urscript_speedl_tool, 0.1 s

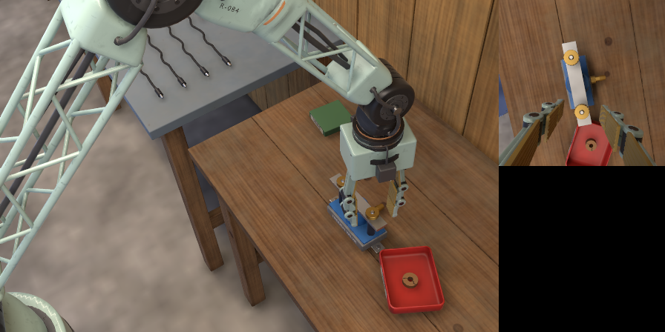R 135 1022 716, 0 100 0, 98 0 20, 73. Camera 1140, -9 76 64, 99 12 0

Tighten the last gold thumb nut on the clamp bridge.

speedl(in_tool([0.000, 0.000, 0.000, 0.00, 0.00, 0.00]), a=5)
rq_move(125)
